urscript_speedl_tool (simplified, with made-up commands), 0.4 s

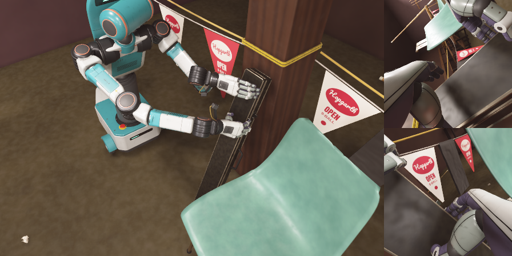R 183 950 973, 39 37 85, 87 17 -47, 67, tips 15 6 122, 21 88 123, 4 89 123, -12 89 119, -28 90 104. L 211 823 1033, 87 25 42, -45 8 89, 93, tips 15 23 116, 21 -116 111, 4 -118 115, -12 -119 112, -28 -114 89. Camera 1583, -2 72 70, 100 3 0

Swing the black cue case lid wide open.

right: speedl(in_tool([0.000, 0.000, 0.000, 0.00, 0.00, 0.00]), a=5)
right: rq_move(76)
right: set_thumb([0.000, 0.000, 0.000])
right: set_index([-0.002, -0.012, 0.001])
right: set_middle([0.000, 0.000, 0.000])
right: set_ring([0.000, 0.000, 0.000])
right: set_little([0.000, 0.000, 0.000])
left: speedl(in_tool([0.007, -0.008, 0.031, -0.41, 0.38, 0.06]), a=5)
left: rq_move(0)
left: set_thumb([0.000, 0.000, 0.000])
left: set_index([0.000, 0.000, 0.000])
left: set_middle([0.000, 0.000, 0.000])
left: set_ring([0.000, 0.000, 0.000])
left: set_little([0.000, 0.000, 0.000])
